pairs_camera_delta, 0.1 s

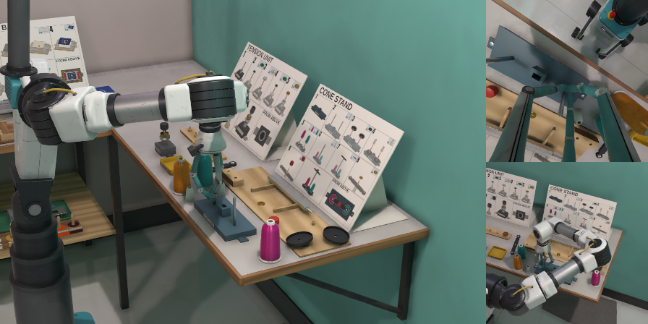R -86 97 2190, 0 91 42, -46 -37 81, 0, tips 0 -5 198, -1 1 196, 1 9 197. Base. Camera 1037, 0 -91 -41

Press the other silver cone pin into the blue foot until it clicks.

position x=-3 y=-18 z=-7 rotation rx=+0.0 ry=-0.1 rz=+0.1 grip=+56 thumb thumb_x=+0 thumb_y=+32 thumb_z=-16 index index_x=-33 index_y=-20 index_z=-22 middle middle_x=+31 middle_y=-27 middle_z=-22 | base forward=+0 left=+0 turn_left=+0.0
